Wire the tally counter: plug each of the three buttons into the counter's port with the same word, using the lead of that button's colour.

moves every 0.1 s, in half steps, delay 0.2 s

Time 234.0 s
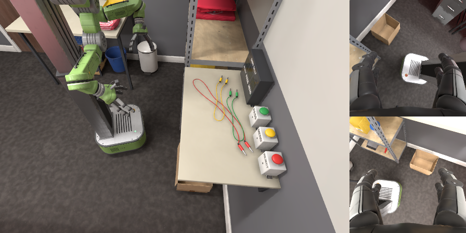C555 R441669393554579527537507407126t518426647i518574647m482574647r482426647e401624453 L449669505506580440411477461126t518574647i518426647m482426647r482574647e370623528

hold
B501499498
B505495491
R500500500 L500500500 B510490481
B515485472
B519480463
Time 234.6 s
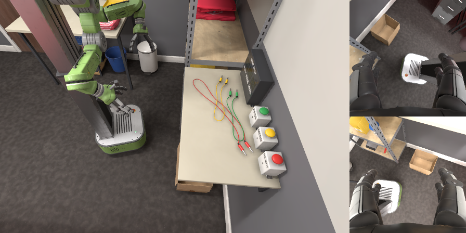C555 R440669392555579526535506407126t518426647i518574647m482574647r482426647e402624452 L450669504505580440410478463126t518574647i518426647m482426647r482574647e371623528

B523476454
B527471446
B530467439
B533463432
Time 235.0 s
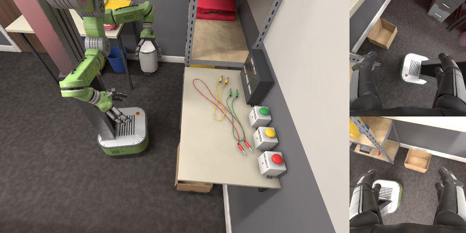C555 R441669377558579520524507403126t518426647i518574647m482574647r482426647e408624443 L463669488498580439406477473126t518574647i518426647m482426647r482574647e385623522

B535461427
B538458422
B540455419
B541453416
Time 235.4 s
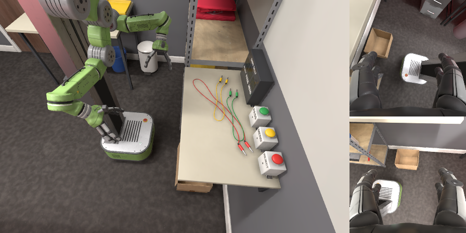C555 R437669357560579510507506400126t518426647i518574647m482574647r482426647e417624425 L478669461488580441403477489126t518574647i518426647m482426647r482574647e410623506

B541453415
B541453414
B541454415
B539455417
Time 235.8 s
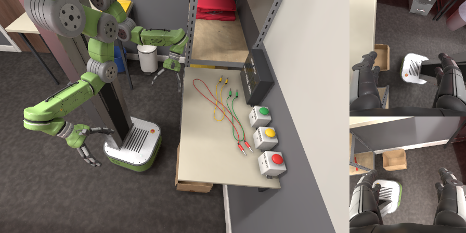C555 R425669325560579493480507402126t518426647i518574647m482574647r482426647e423624400 L492669415472580446404477516126t518574647i518426647m482426647r482574647e435623481

B539456420
B537459425
B535461429
B531465435
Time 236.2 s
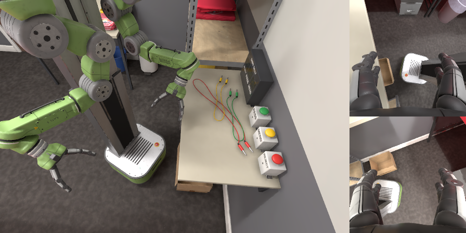C555 R407669302557579479458507410126t518426647i518574647m482574647r482426647e423624375 L494669373460580454410477538126t518574647i518426647m482426647r482574647e454623450

B528469442
B525474450
B521478458
B517483467
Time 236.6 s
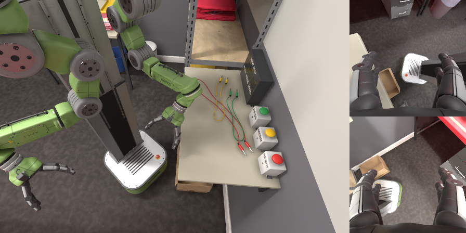C555 R389669287553579469442507419126t518426647i518574647m482574647r482426647e418624355 L488669341453580463419477554126t518574647i518426647m482426647r482574647e463623423

B512487477
B507492486
hold
hold
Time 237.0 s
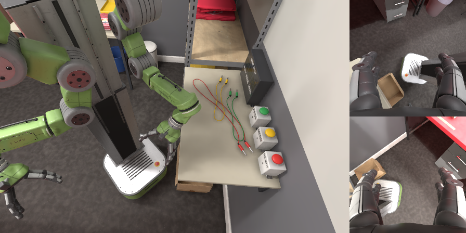C555 R380669281550579465435507424126t518426647i518574647m482574647r482426647e414624345 L483669326450580467424477561126t518574647i518426647m482426647r482574647e466623408

hold
hold
hold
hold
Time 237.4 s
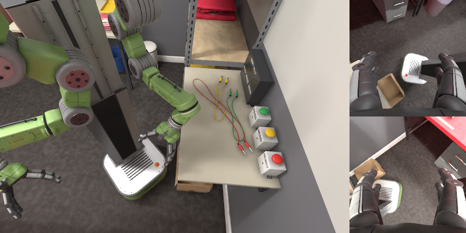C555 R379669282549579464435507425126t518426647i518574647m482574647r482426647e414624344 L482669326450580467424477561126t518574647i518426647m482426647r482574647e466623407

hold
hold
hold
hold
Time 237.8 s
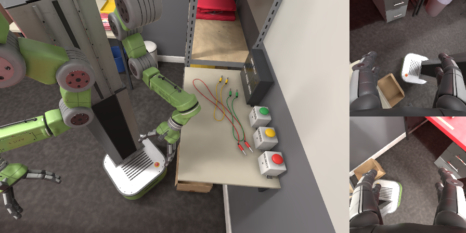C555 R379669281549579464435507425126t518426647i518574647m482574647r482426647e414624344 L483669326450580467424477561126t518574647i518426647m482426647r482574647e466623407

hold
hold
hold
hold
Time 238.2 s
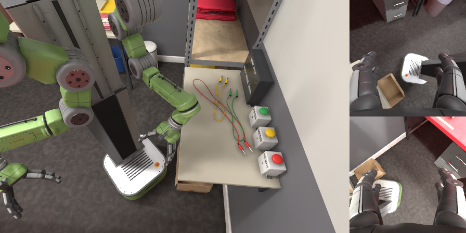C555 R379669281549579464435507424126t518426647i518574647m482574647r482426647e414624344 L483669326450580467424477561126t518574647i518426647m482426647r482574647e466623407

hold
hold
hold
Re500498500 Le500514500
Lt500499500i500501500m500501500r500499500
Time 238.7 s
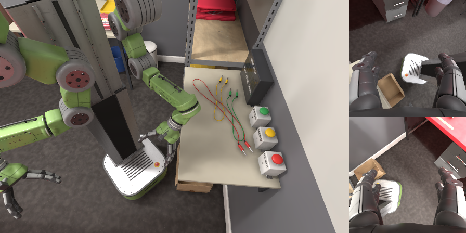C555 R379669281549579464435507424126t518426647i518574647m482574647r482426647e414624344 L483669326450580467424477561126t518574647i518426647m482426647r482574647e466623407

L509496504500502496500t500494500i500506500m500506500r500494500
L526490506500506489500t500488500i500512500m500512500r500488500
L551486512499510480500t500488500i500512500m500512500r500488500
L575486518498512473500t500491500i500511500m500511500r500489500
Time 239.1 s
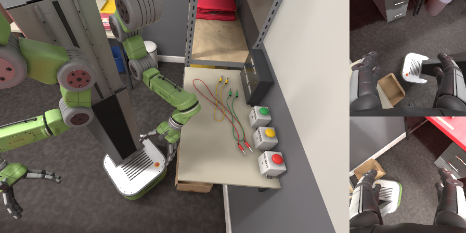C555 R380669281549579464435507425126t518426647i518574647m482574647r482426647e414624344 L484669327451581467424479562125t518570647i518430647m482430647r482570647e466625407

L597484522498514467500t500494500i500511500m500511500r500489500
L612484526500518463500t500495500i500511500m500511500r500489500
L500500500500500500500t500495500i500511500m500511500r500489500
Lt500494500i500511498m500511498r500489498
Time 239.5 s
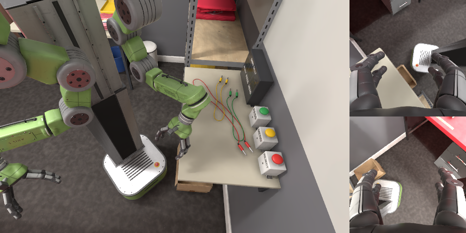C555 R379669281549579464435507424126t518426647i518574647m482574647r482426647e414624344 L501666330465589470428495569098t518558647i518444647m482444647r482556647e469624403

Lt500493500i500511494m500511494r500489494
Lt500492500i500512489m500512489r500488489
Lt500491499i500513486m500513486r500487486
Lt500491495i500511489m500511489r500489489
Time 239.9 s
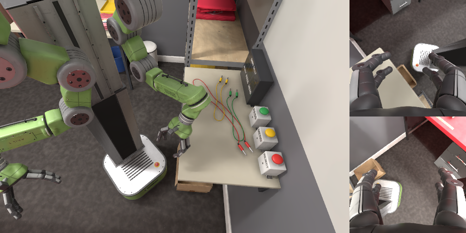C555 R379669281549579464435507424126t518426647i518574647m482574647r482426647e414624344 L498666329463587469427493568076t518551647i518459643m482459643r482541643e469624403

Lt500491491i500510494m500510494r500490494
Lt500491488i500510498m500510498r500490498
Lt500489488i500506499m500506499r500494499
Lt500490492i500505500m500505500r500495500
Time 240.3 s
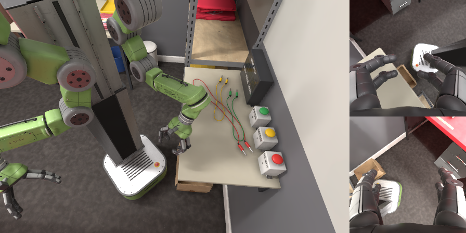C555 R379669281549579464435507424126t518426647i518574647m482574647r482426647e414624344 L498666329462587469427492568053t518540643i518471631m482471631r482529631e469624403

Lt500491496i500505500m500505500r500495500
Lt500492499i500504500m500504500r500496500
Lt500493500
hold
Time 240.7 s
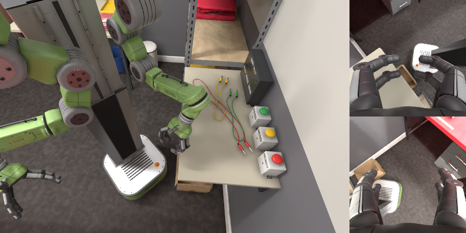C555 R379669281549579464435507424126t518426647i518574647m482574647r482426647e414624344 L498666329462587469427492568034t518528631i518478631m482478631r482522631e469624403

Lt500496500
Lt500500499i500503499m500503499r500497499e500506500
Lt500497497i500508496m500508496r500492496
Lt500500499i500501499m500501499r500499499
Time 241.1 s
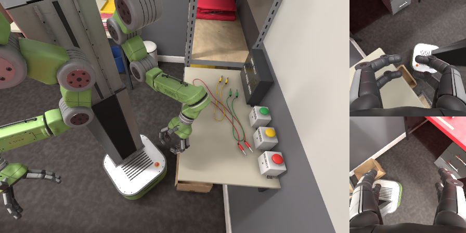C555 R379669281549579464435507424126t518426647i518574647m482574647r482426647e414624344 L498666329462587469427492568023t518520631i518481631m482481631r482519631e469624403

L508496501t500499501i500498501m500498501r500502501
L522496500
L540494503
L500500500
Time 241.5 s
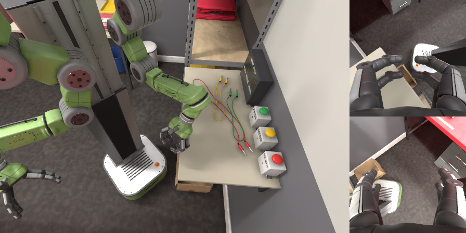C555 R379669281549579464435507424126t518426647i518574647m482574647r482426647e414624344 L499666329462587469427492568021t518520630i518483630m482483630r482517630e469624403

hold
hold
hold
hold
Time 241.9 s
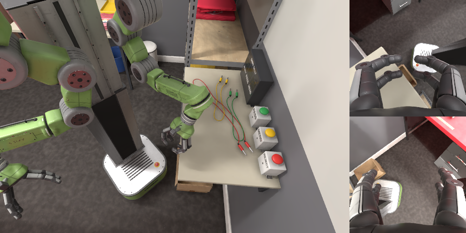C555 R380669281549579464435507425126t518426647i518574647m482574647r482426647e414624344 L500666329462587469427492568022t518519631i518482631m482482631r482518631e470624402

L502500501
L510498491501502498500
L521494480502504496500
L533492477502506490500
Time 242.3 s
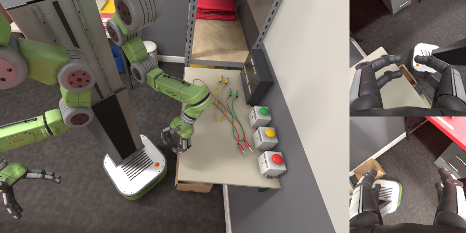C555 R379669281549579464435507424126t518426647i518574647m482574647r482426647e414624344 L500666329462587469427492568022t518519631i518482631m482482631r482518631e470624402

L543490479502508486500
L553490481503510482500
L562490480505512478500
L572490482505514476500
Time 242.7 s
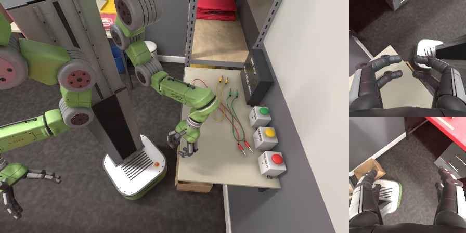C555 R380669281549579464435507424126t518426647i518574647m482574647r482426647e414624344 L508664324467590472430497571022t518519631i518482631m482482631r482518631e475624397

L579488487505514476500
L590490496506514474500
L597490505507516473500
L604492516506516470500
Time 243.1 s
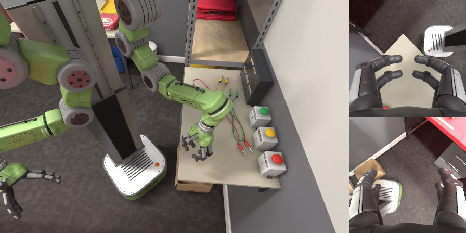C555 R379669281549579464435507424126t518426647i518574647m482574647r482426647e414624344 L522663321478595478437503577022t518519631i518482631m482482631r482518631e483623388

L609492525506516470500
L607494535506516470500
L602496541508516471500
L594500549508516471500
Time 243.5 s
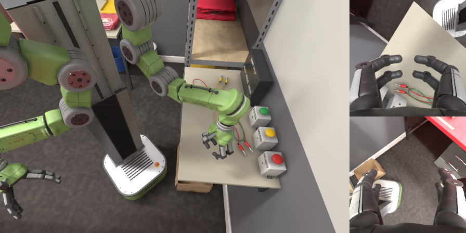C555 R380669281549579464435507424126t518426647i518574647m482574647r482426647e414624344 L547662324497599484449512585022t518519631i518482631m482482631r482518631e492623382

L588500555506516470500
L582500559506516470500
L575500559507516473500
L569502554506514474500
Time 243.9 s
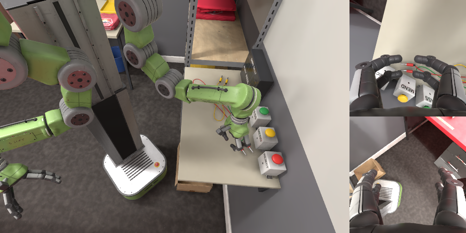C555 R380669281549579464435507424126t518426647i518574647m482574647r482426647e414624344 L565662333512598488461516591022t518519631i518482631m482482631r482518631e497626382

L562504549505512476500
L554504543505512478500
L543502537504510480500
L531502525502506486500
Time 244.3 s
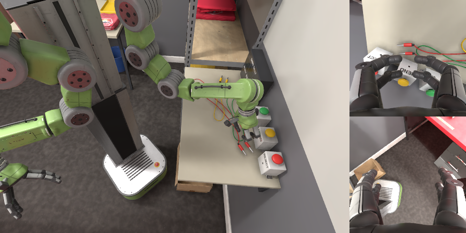C555 R380669281549579464435507424126t518426647i518574647m482574647r482426647e414624344 L582662344529595489475518595022t518519631i518482631m482482631r482518631e499629384

L518504518502504490500
L510504508
L503506503
L500504500
